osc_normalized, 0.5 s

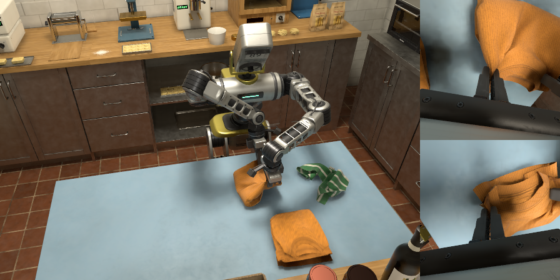R 328 -10 910, 22 9 -97, 98 -1 22, 4. L 462 -9 910, -22 8 -97, -98 -3 21, 5. Base. Camera 1424 -397 1932, -78 12 -62, 18 98 -2

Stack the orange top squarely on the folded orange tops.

[-0.001, 0.150, -0.152, -0.032, -0.001, 0.003, 0.95, 0.001, 0.151, -0.151, -0.027, -0.001, -0.006, 0.93, 0.000, 0.000, 0.000]
